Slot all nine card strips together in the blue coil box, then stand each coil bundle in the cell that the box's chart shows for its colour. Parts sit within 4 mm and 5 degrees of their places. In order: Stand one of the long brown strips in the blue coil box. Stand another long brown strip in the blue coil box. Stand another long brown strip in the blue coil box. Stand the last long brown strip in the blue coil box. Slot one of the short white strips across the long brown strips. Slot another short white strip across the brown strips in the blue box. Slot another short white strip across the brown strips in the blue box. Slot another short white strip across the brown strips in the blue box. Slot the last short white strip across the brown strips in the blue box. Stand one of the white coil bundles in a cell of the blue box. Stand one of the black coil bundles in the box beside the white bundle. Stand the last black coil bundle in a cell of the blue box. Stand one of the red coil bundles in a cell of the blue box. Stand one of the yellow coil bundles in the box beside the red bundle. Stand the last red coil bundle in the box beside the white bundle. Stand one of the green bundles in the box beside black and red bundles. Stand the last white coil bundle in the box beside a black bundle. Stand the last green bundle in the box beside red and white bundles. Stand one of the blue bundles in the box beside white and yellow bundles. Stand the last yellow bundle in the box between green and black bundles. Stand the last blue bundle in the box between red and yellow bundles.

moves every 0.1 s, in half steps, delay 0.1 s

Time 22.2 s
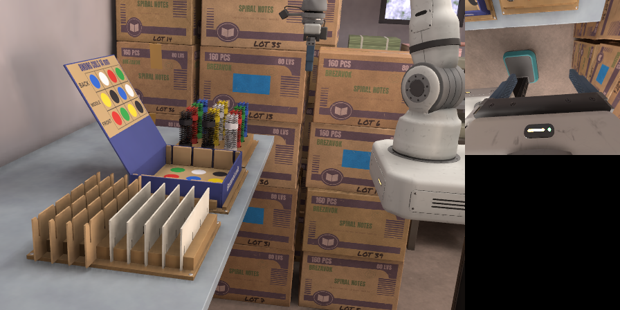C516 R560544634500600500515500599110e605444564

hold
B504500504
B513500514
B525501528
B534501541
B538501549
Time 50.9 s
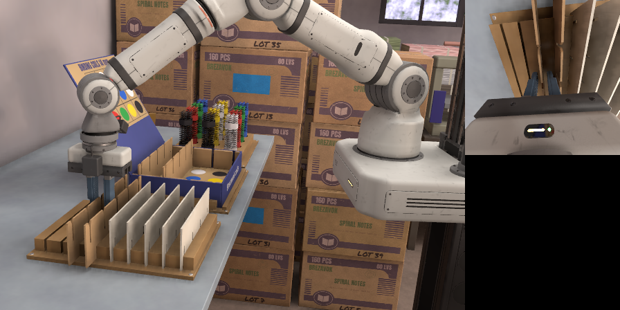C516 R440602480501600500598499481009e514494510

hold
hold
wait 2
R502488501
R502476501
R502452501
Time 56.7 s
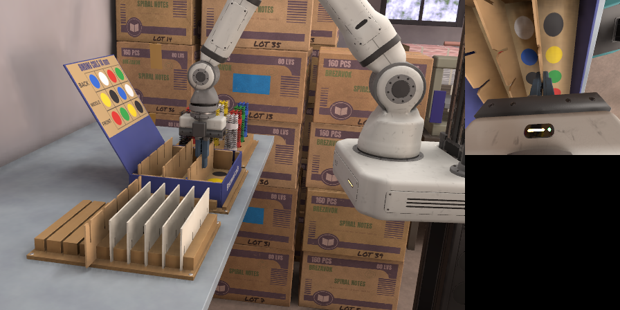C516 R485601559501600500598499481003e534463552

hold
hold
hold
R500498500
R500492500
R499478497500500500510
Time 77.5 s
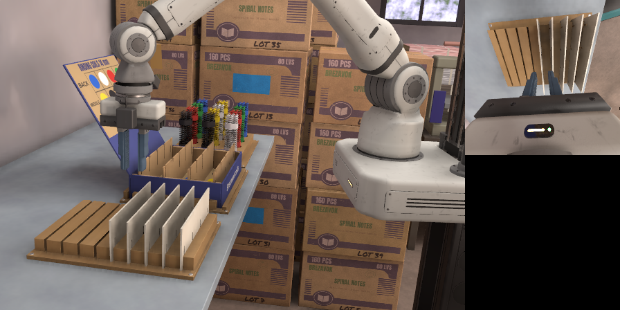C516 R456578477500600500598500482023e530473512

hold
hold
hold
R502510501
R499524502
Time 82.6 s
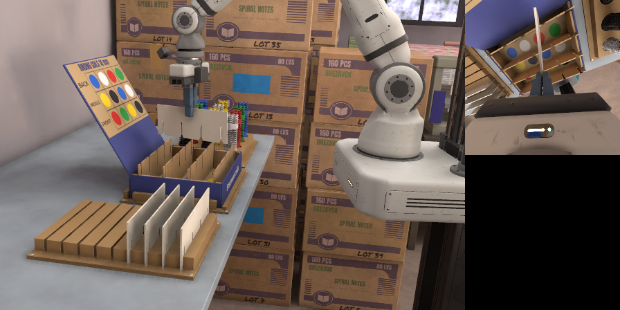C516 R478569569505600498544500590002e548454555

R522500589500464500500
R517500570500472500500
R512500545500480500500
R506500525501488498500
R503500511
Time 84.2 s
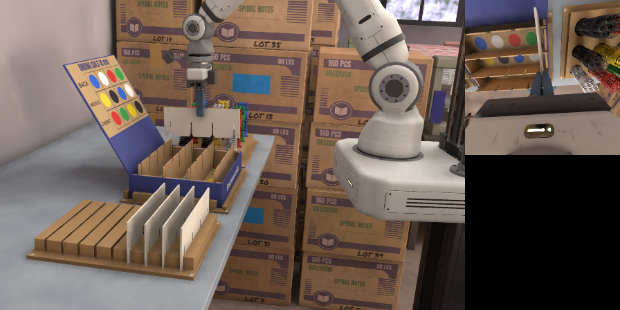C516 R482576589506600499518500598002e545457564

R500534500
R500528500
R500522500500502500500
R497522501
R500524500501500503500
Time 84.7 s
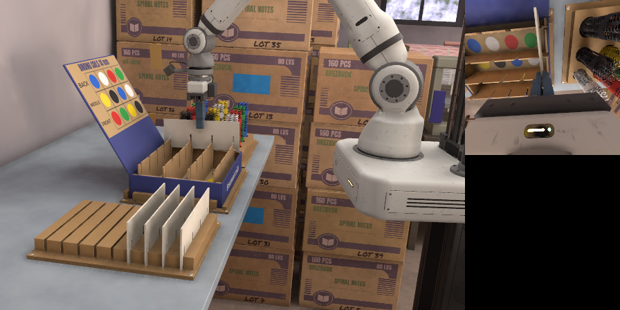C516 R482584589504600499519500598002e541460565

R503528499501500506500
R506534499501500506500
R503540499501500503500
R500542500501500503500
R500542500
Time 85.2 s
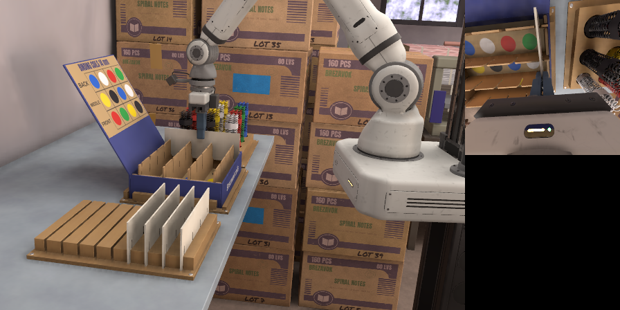C516 R482592589501600500519500598002e538463567

R500536500
R500528500
R500516500
hold
hold
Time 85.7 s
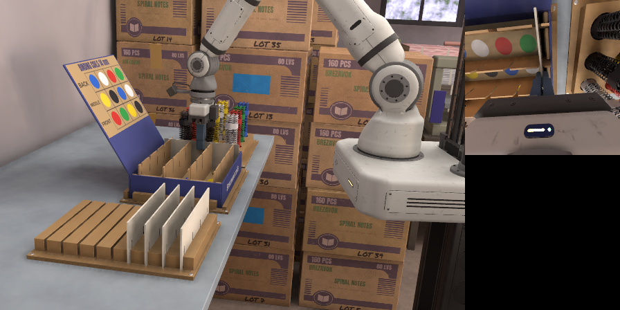C516 R482598589500600500519500598002e536465568

R499500502
hold
hold
hold
R500500500
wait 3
R500500500500500500511
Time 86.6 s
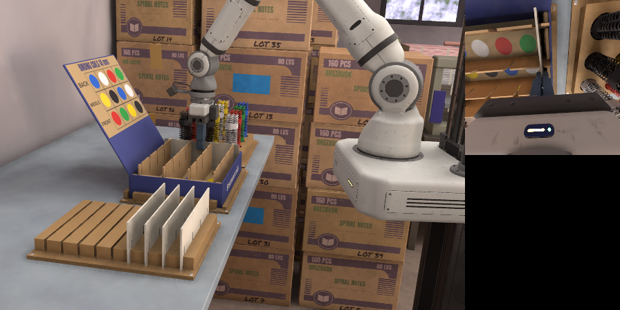C516 R482598589500600500519500598002e536465568

hold
hold
hold
R500498500
R500494500
R501484498
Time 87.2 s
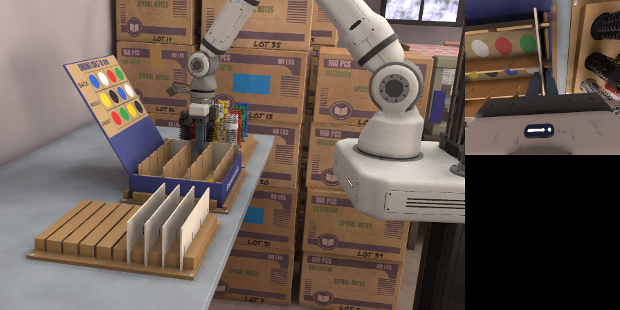C516 R482597589500600500519500598013e536465568

R502458497
R501434491500502500509
R498424477500508500500
R495430459500516500500
R488450436500526500500
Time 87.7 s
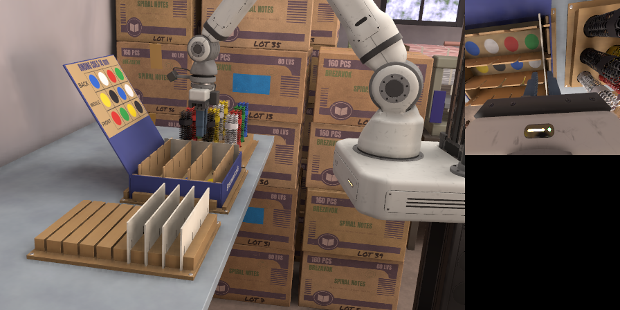C516 R482583585500600500523500597022e544457562

R485470418500534500500
R483488402498540499500
R482496397498542499500
R482500394498542499500
R482500394500542500500
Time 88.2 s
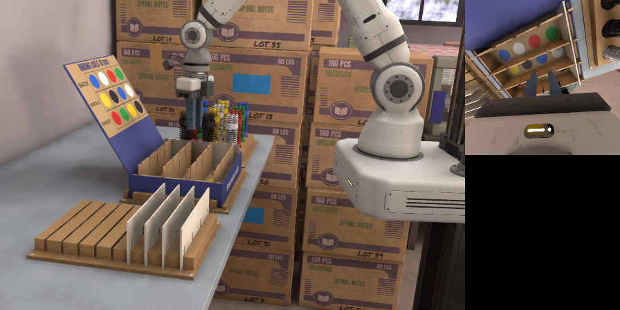C516 R478578562500600500553500585022e545455550

R483500392499544502500
R483500392499544502500
R482500394498544499500
R482500394498542499500
R480500393497542501500
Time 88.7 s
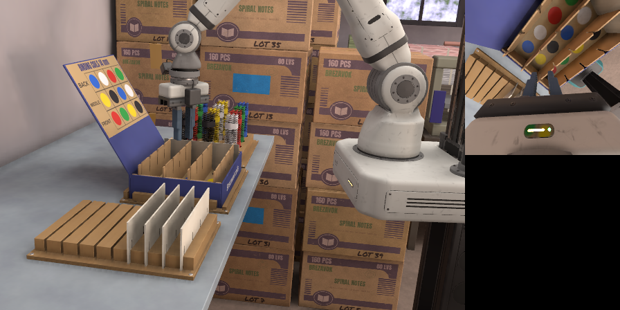C516 R473578534501600500582499558022e542457537

R482498394499544502500
R482498394500544500500
R482500394498542499500
R482500394497542501500
R482500394499542502500
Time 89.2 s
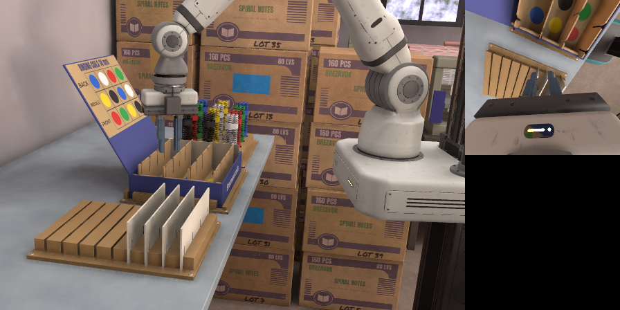C516 R468578505501600500598499522022e538461524

R485498396500542500500
R483500402498540499500
R485500418497534501500
R488498436499526502500
R493498458500516500500
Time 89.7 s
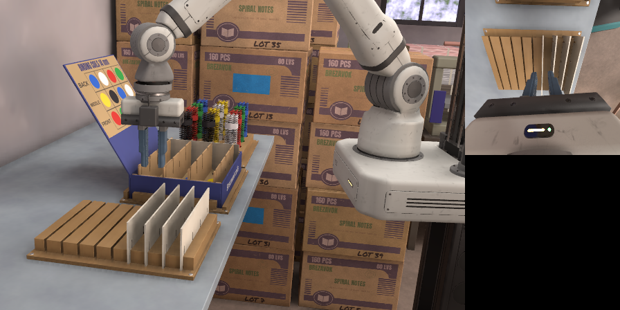C516 R464578480501600500599499488022e534468513

R496500476500510500500
hold
R500502500
hold
hold
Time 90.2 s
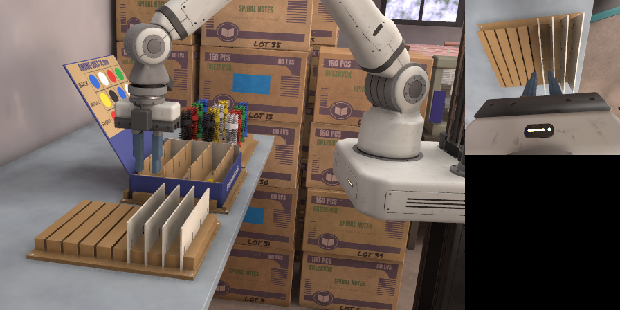C516 R463578476501600500598500481022e533469511

R500500500
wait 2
R500514500
R500530500
R500552500
R501570498
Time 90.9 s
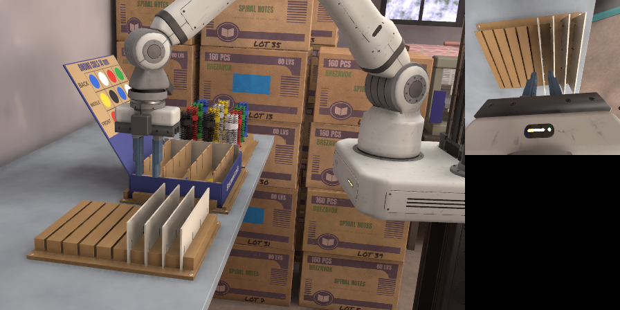C516 R463582476501600500598500481022e531472510

R501578498
R500572500
R500556500499500502500
R500538500
R500518500
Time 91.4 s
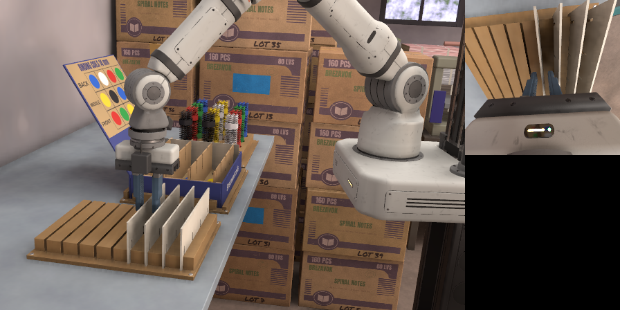C516 R463600476500600500598500481022e525479507

hold
hold
R502500501500500500478
hold
hold
R500498500
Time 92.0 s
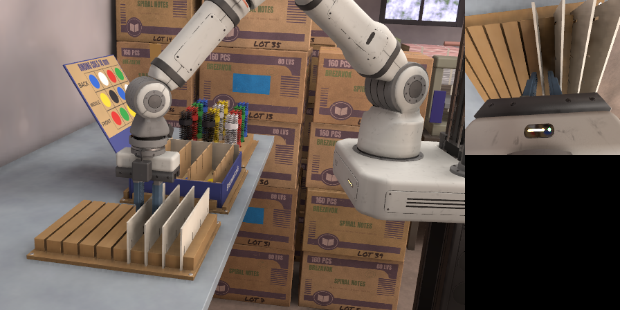C516 R463602476500600500598500481016e525480507

hold
hold
hold
hold
R500488500
R500474500
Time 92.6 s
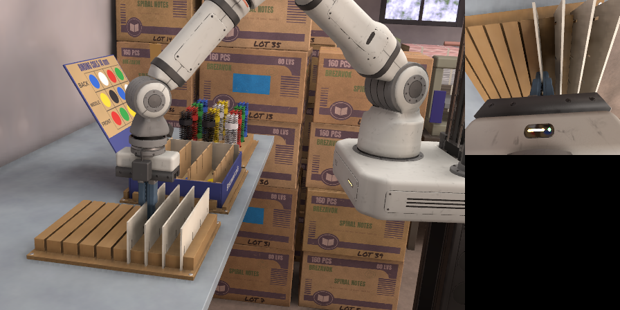C516 R463601476500600500598500481002e525479507

R502450501
R502428504500498500500
R503414514
R505410527500494500500
R509422546501484498500
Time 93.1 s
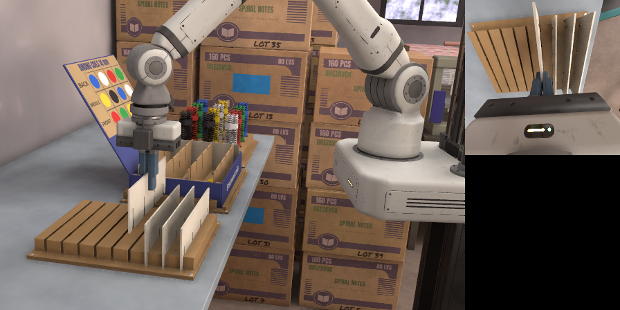C516 R464582479500600500599500483002e533469512

R513438562499472497500
R514462580498460499500
R514478594498452499500
R518490603501448498500
R517498608501448498500
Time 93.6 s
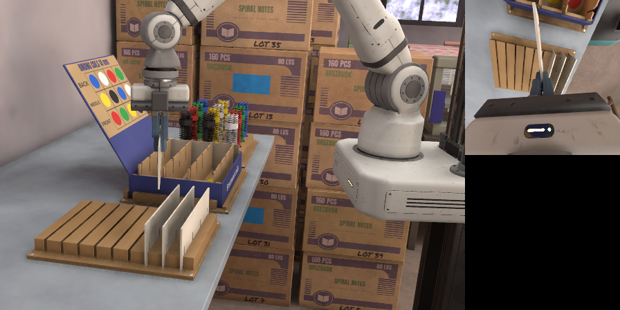C516 R467573500501600499598499520002e540460525

R519500609500448500500
R518500610498450499500
R519500609499450497500
R517500608501450498500
R518500610500448500500
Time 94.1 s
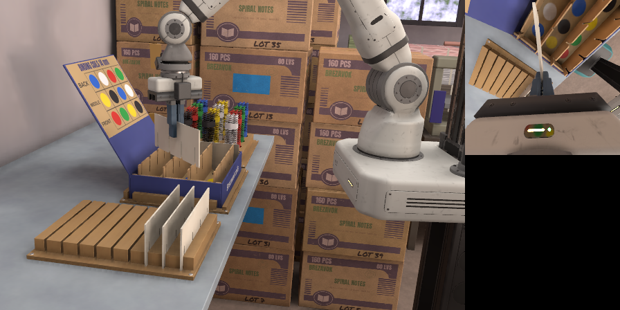C516 R472573529503600498579499562002e543456538

R518500610500448500500
R518500610498450499500
R519500609499450497500
R518500606501450498500
R516500599500454500500
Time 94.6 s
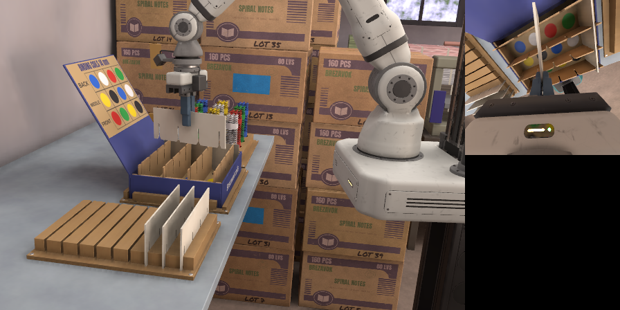C516 R477573558505600498543500590002e546454550

R513500584500460500500
R511500568501468498500
R508500543501480498500
R504500524500488500500
hold
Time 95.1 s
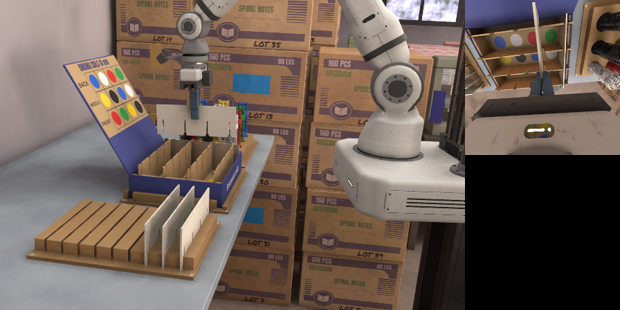C516 R479573574505600498519501598002e546455556

R501502503
hold
hold
hold
R500508500
R502518501503500499500
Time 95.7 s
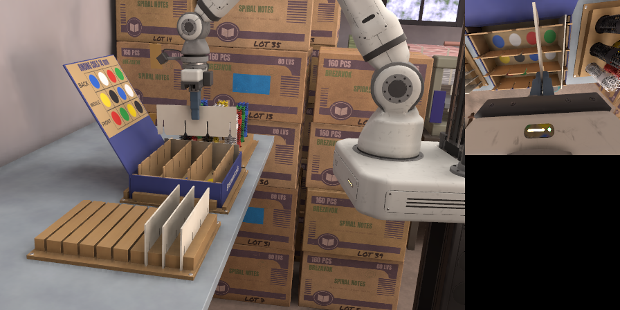C516 R479573574505600498518501598002e546455556

R502528501
R500532500
R500538500
R500538500
R500534500
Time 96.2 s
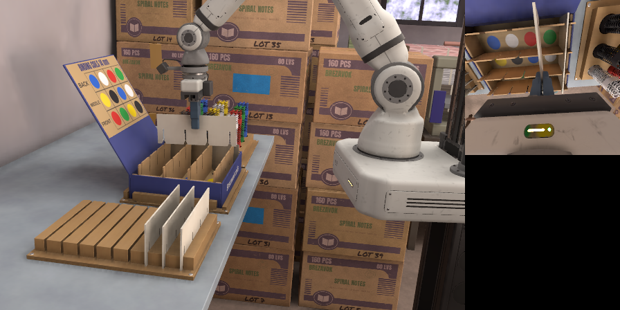C516 R480582574506600500518499598002e541458558

R502528501
R500522500
R497522501
R498526499499500502500
R502530501500500504500
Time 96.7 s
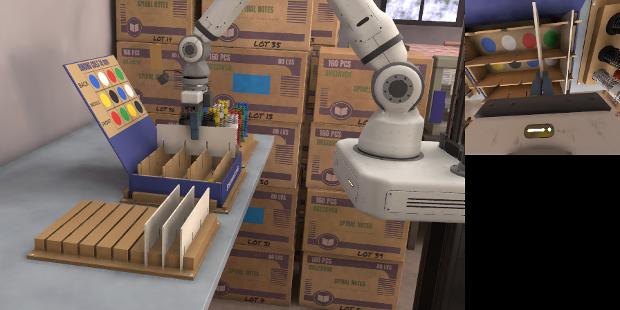C516 R479588574504600500518499598002e538461558

R504536500501500503500
R502542501501500503500
R500546500
R502544501
R500538500
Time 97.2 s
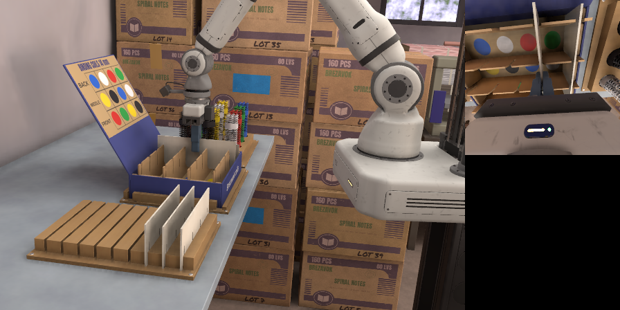C516 R480597574500600500518500598002e534464560

R499530502
R499518502
hold
hold
R499500502500500500500
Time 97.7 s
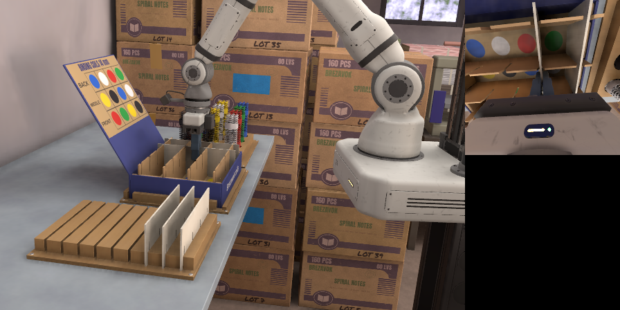C516 R480601574501600500518500598002e532466560

hold
hold
hold
R500500500
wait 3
R500500500500500500510
hold
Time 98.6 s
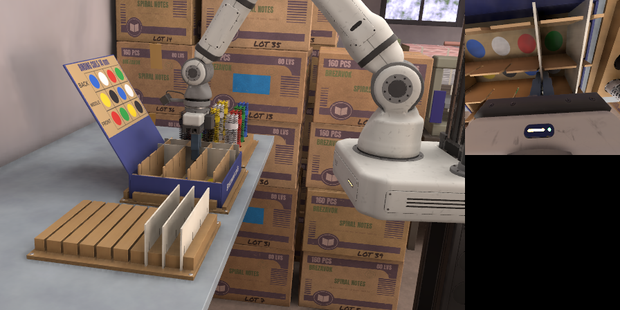C516 R480601574501600500519500598002e532466560

hold
hold
R500498500
R502494501
R502482501502500501500
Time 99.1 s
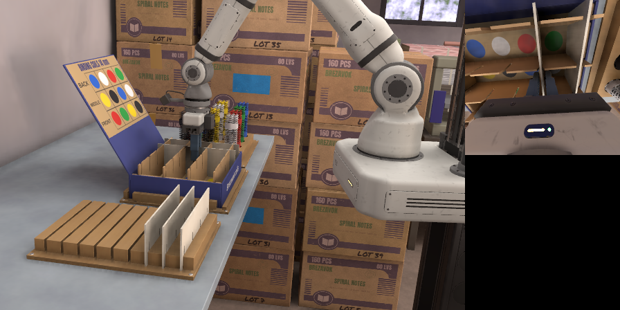C516 R480600574501600500519500598012e532466560

R501456498
R500432493500502500510
R500420481500506500500
R499420468500512500500
R496436446500522500500
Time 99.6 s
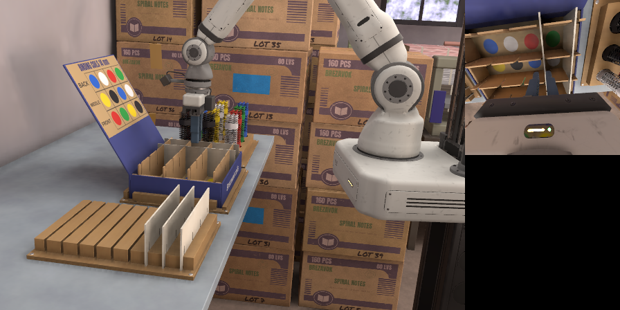C516 R480584571500600500523500597022e542457556

R494458427500534500500
R491478409498544499500
R491488398498548499500
R490496392500550500500
R491500390499550502500
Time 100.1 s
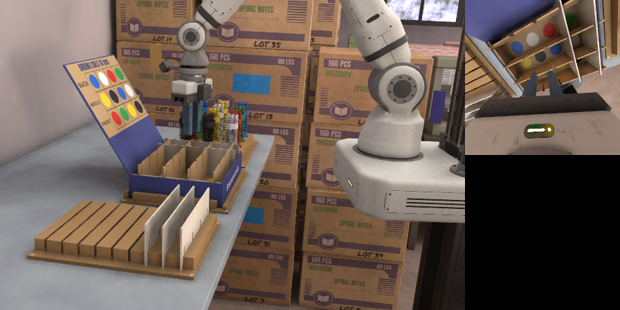C516 R478577547500600501558499581022e545454544

R490500392497550501500
R490500392497550501500
R490500392498548499500
R491500390498548499500
R490498392499550502500
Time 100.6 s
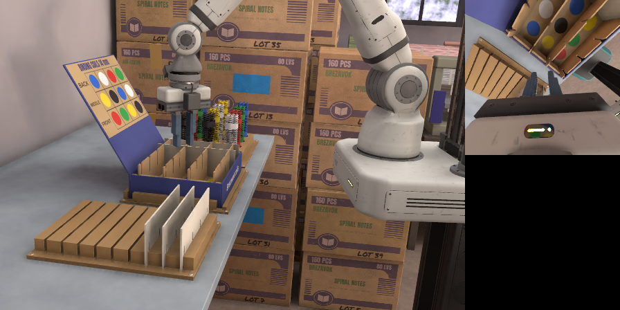C516 R475578518501600500588499548022e543456532

R491500390499550502500
R491500390497550501500
R490498392498550499500
R491498398500548500500
R491500402499544502500
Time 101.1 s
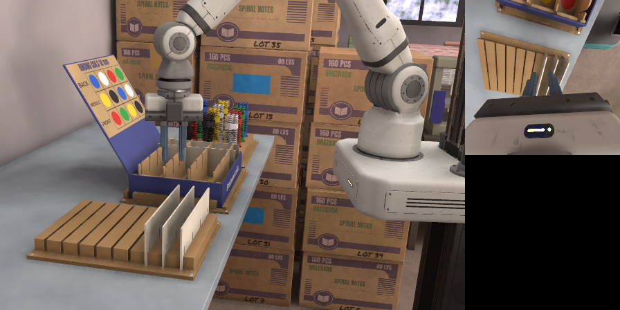C516 R473577489500600501600499505022e540461518

R493500418497536501500
R494500437497528501500
R496498462500520500500
R499500478500510500500
R498502492
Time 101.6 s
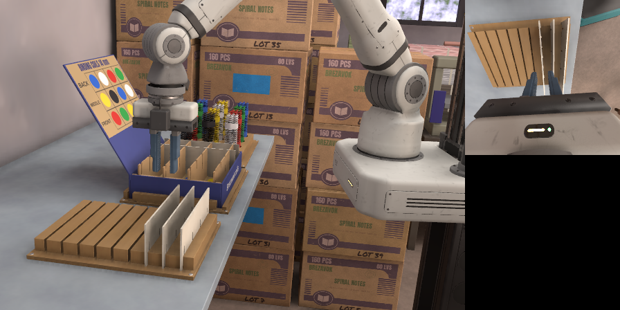C516 R472578475500600500598500482022e538465511

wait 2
R500500500
hold
R500500500500502500500
hold
R502500501500500500500
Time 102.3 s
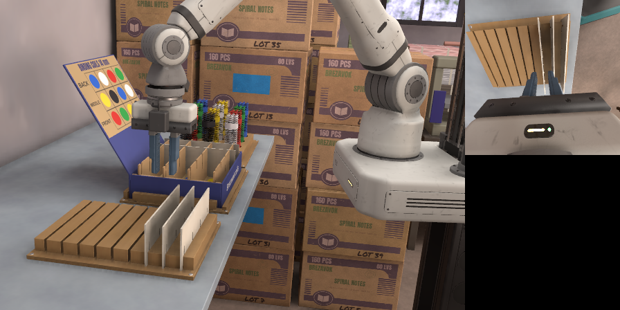C516 R471578474500600500598500481022e538465511

R502504501
R500514500
R500530500
R500554500
R501574503500502500500
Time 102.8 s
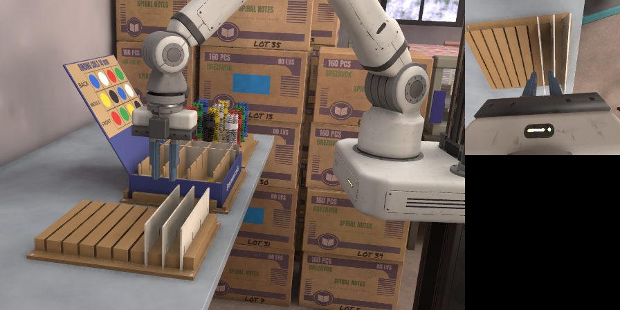C516 R471584474500600500598500482022e536468510

R501578503
R500572500
R501554498
R500536500
R500516500
